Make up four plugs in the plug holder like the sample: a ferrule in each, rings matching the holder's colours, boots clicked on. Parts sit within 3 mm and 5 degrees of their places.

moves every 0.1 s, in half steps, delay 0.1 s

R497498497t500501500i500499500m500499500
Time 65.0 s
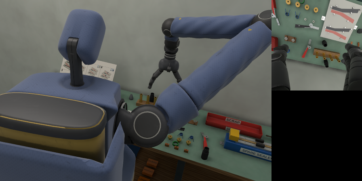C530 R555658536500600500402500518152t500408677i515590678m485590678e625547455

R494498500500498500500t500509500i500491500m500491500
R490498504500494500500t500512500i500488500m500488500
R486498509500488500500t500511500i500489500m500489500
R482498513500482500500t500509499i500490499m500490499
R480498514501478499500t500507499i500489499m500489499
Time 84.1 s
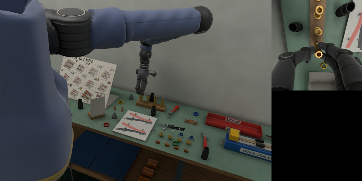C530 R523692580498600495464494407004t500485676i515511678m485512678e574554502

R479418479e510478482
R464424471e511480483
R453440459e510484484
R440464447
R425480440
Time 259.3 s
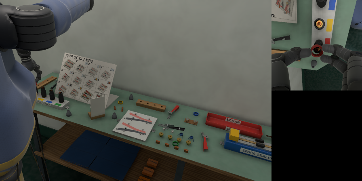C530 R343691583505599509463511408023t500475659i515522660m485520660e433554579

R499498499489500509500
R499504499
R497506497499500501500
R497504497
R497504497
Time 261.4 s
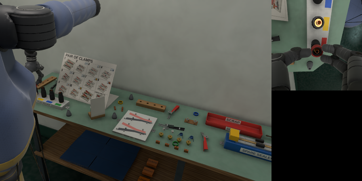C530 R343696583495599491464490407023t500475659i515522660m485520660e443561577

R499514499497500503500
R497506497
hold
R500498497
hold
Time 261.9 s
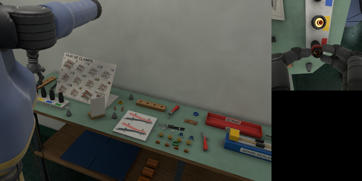C530 R343698583493599489464487408023t500475659i515521660m485520660e444564577

Rt500502499m500499499
Rt500501500i500499500m500499500
Rt500499500i500501500m500501500
Rt500498500i500502500m500502500
Rt500496500i500504500m500504500
Rt500496500i500504500m500504500
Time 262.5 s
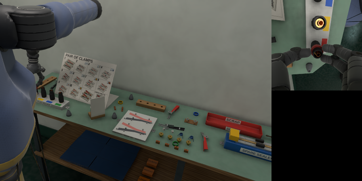C530 R343698583493599489464487408025t500474659i515522660m485521660e445564577

Rt500498500m500505500
Rm500503500
Rt500501500
hold
hold
hold
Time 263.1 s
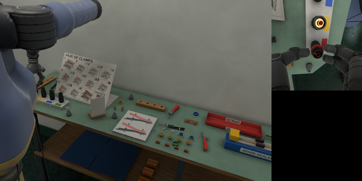C530 R343698583493599489464487408032t500472659i515526661m485526660e445564577

R499476499t500496500i500505500m500505500
R500456497e504472501
R506450494
R517456491
R542466483501502499500
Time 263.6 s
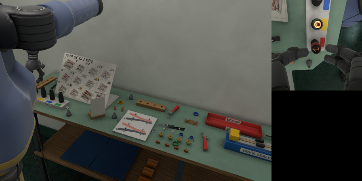C530 R344690583493599489464487408040t500468659i515531661m485531660e446559577

R571474474
R596482465500502500500e597484475
R613484460500502500500e613486465
R618484457503504500500e616486457
R617484458
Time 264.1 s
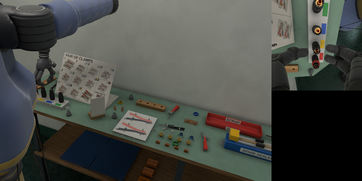C530 R368685575493599491462489408041t500468659i515531661m485531660e468554571

R617484458501504499500
R618488457501504499500
R618486457503504497500e614490430
R618484457503504497500e614488421
R618484457503506497500e615490411
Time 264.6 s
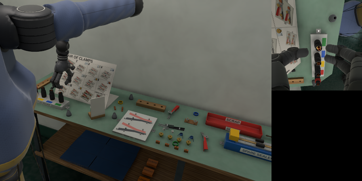C530 R400681564493600494459492409041t500468659i515531661m485531660e500551555

R620484458503506500500e615498397
R618486460503504500500e612500389
R620486461503504497500
R620484467503506497500
R621484476503506497500
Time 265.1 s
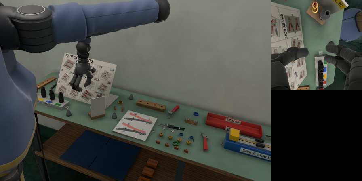C530 R434678554493600498454495411041t500468659i515531661m485531660e531550526

R623484484503504497500e581516366
R623484495503504497500e568516371
R612486512503504497500e552512394
R603488529503504497500
R585490550
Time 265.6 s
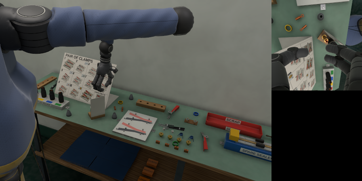C530 R466674554493600501450498413041t500468659i515531661m485531660e551554492

R568494562501502499500
R553502572503502497500
R546516570503504497500
R537538562
R531556551e485500535
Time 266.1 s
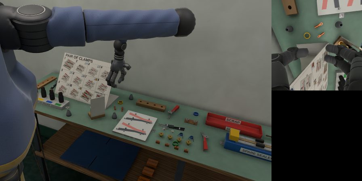C530 R483677571494600502448499414041t500468659i515531661m485531660e552555489

R523580537e482504544
R517592528504502499500e481514543
R507592516e480520537
R503580506
R499558501
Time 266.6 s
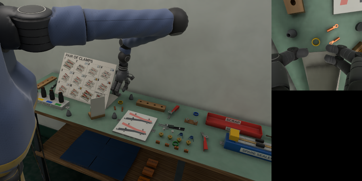C530 R488700580494600502447499415041t500468659i515531661m485531660e547557500

R497538497e494526509
R496518496e499520501
Re501512496
hold
hold
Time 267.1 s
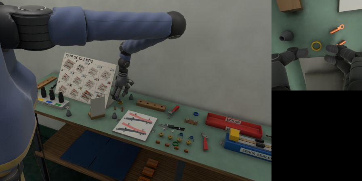C530 R488707580494600503447500415041t500468659i515531661m485531660e546561502

R497510500
R497524500
R499534499
R499534499
R499528499
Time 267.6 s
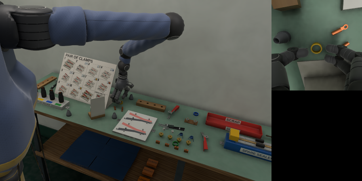C530 R488713580494600503447500415041t500468659i515531661m485531660e545563505

R499518499
R499506499
hold
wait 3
R496496499
hold
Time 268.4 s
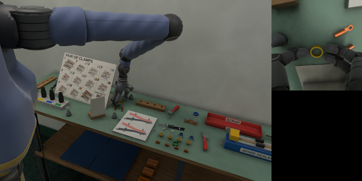C530 R488717580494600504447500415041t500468659i515531661m485531660e544565506

hold
hold
Rt500508500i500494500m500495500
hold
Rm500495500
Ri500494500m500495500
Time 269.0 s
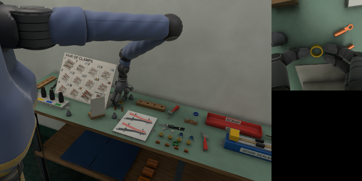C530 R488717580494600504447500415032t500473659i515527661m485528660e544565506

Ri500494500m500495500
Rt500496500i500499500m500495500
Rt500496499i500501499m500495500
Rm500495500
Rm500495500
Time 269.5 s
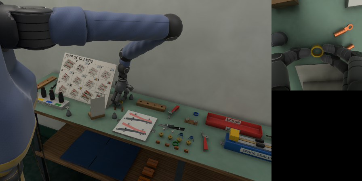C530 R488717580494600504447500415027t500473659i515524661m485521660e544565506

Rm500495500
Rt500502500m500499500
Rt500505499i500498499m500499499
R499492499
R499480499
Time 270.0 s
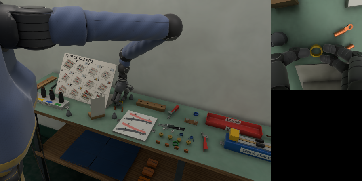C530 R488717580494600504447500415026t500473658i515524660m485518661e544565506

R499470499t500502500i500499500m500497498
R499466499
R497474497i500499500
R499486496
Re497498506
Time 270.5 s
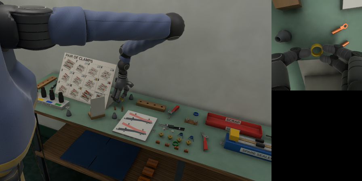C530 R488711580494600504447500415023t500474659i515523659m485518660e545563504

hold
hold
hold
R499474496t500503499i500499500m500496499
R497446497
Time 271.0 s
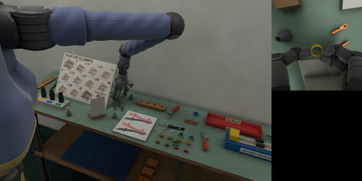C530 R488711580494600503447500415023t500474659i515523659m485518660e545563504

R496416496
R493394493i500498500m500496498
R489376486e520474463
R483374480499498499500t500503499i500497499m500495497e515474465
R477386472e514480466
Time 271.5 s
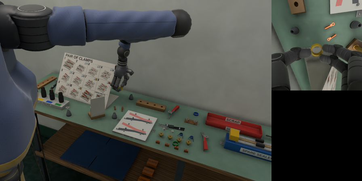C530 R487685579494600505448501415023t500475659i515522660m485518661e550558495

R471410463
R464438456m500495498
R457462449497498500500
R444484445500496500500
R429498450500496500500
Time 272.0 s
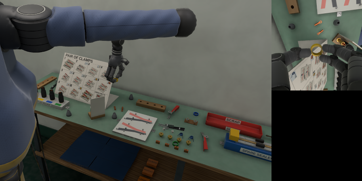C530 R478667568495600505449501414023t500475659i515522660m485518661e553555487

R405506460500496500500i500498499
R384510473500496500500m500496498e467488577
R370510487500496500500e453480602
R367508501500494500500e440484615
R366510508501494501500m500495498e425490619
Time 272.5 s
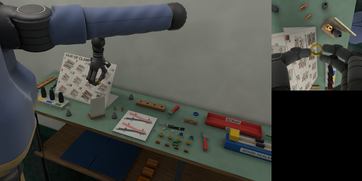C530 R450670561495600506452503412023t500475659i515522660m485518661e546552504

R369510514503494500500e416494619
R370508518503494500500e410500614
R369506522501494501500m500495497e403496610
R369512522503494500500e393504605
R370510524503494500500e392504596
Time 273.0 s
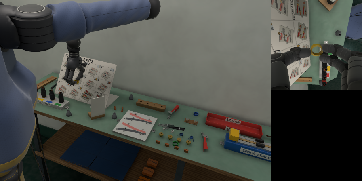C530 R415673566496600507457504410023t500475659i515522660m485518661e520550538

R369510522503494500500m500496498e389506587
R369508525504494501500e387506577
R369512522
R371514522501496501500m500495497
R384520521501494501500
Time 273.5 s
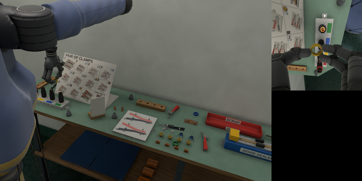C530 R379677573496600508461506408023t500475659i515522660m485518661e486551563

R400528516e406522539
R428536510503498500500e428526527
R453540507e456534516
R479540502e483534506
R494534500e499524501
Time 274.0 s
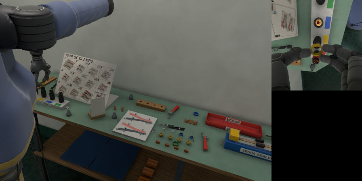C530 R358687576496600509464507407022t500475659i515522660m485518661e462558573

R499518499m500496498e504518499
Rt500502499e507510499
hold
R499496499
hold
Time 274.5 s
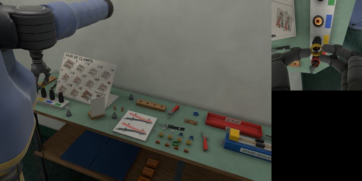C530 R358690576495599509464507407023t500474659i515522660m485518661e461561573

R501504499499500504500
R501508499499500507500
R501508499
R499504499
R497502500
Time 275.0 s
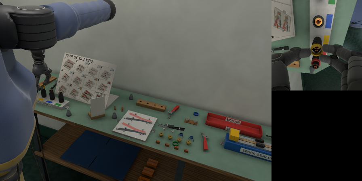C530 R359692577492599508464505407023t500474659i515522660m485518661e464563572

R497500500
R500500500499500501500
R500502500496500501500
R499502499490500504500
R499502499486500506500
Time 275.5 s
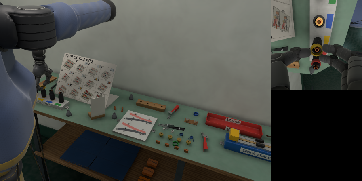C530 R359693577491599506464502407023t500474659i515522660m485518661e465564572

R499500499490500504500
hold
hold
hold
R500496497
hold
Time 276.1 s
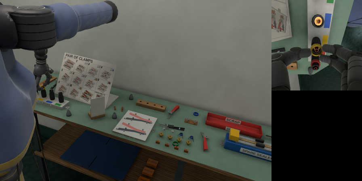C530 R358694577489599500464496407023t500474659i515522660m485518661e467565571

R501498496
hold
hold
hold
R499508499496500501500
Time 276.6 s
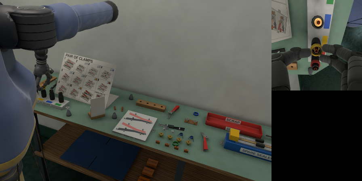C530 R359694577489599500464496407023t500474659i515522660m485518661e468565571

R500518500492500506500
R501520499
R500514497
R497506497
R499500499
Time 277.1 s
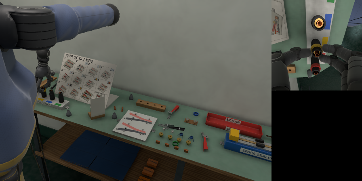C530 R359698577486599496464491407023t500474659i515522660m485518661e469569570

hold
hold
hold
hold
R497498497
R497500497
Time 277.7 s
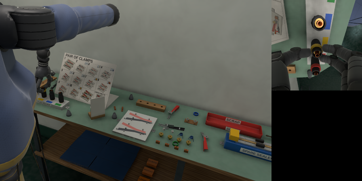C530 R359698577486599496464492407023t500474659i515522660m485518661e469569570

hold
R499498499
Rm500495497
Rt500503500m500496498
Rt500501500i500499500m500498499
Rt500500499i500500501m500500501
Rt500498500i500502500m500502500
Rt500497500i500503500m500503500
